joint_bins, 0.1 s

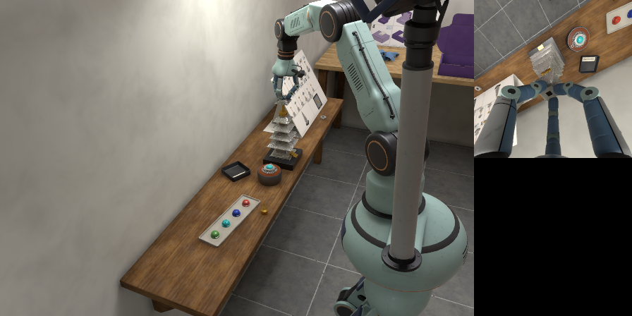R joints 43 34 76 8 67 -76, 440 -378 295, 4 6 -100, 87 50 7, 18, tips 0 -20 147, 9 4 142, -18 11 147. Torso joints 309. Base. Camera -67 991 961, 39 -74 -54, -90 -44 -5

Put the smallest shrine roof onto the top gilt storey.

128 129 129 128 126 128 5 128 128 128 128 128 128 128 128 128 128 128 128 128
